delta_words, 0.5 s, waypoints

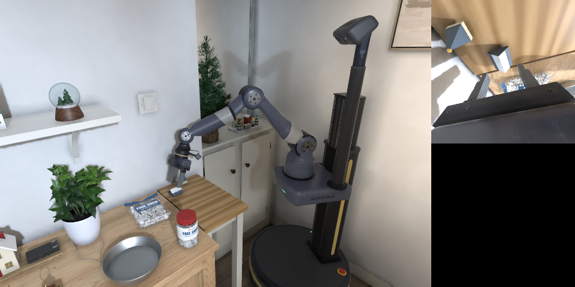R -202 585 997, -27 93 -26, 67 -1 -74, 63. Base. Camera 648, -1 37 93, 100 2 0

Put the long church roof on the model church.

R down 45 cw 1 B500500500
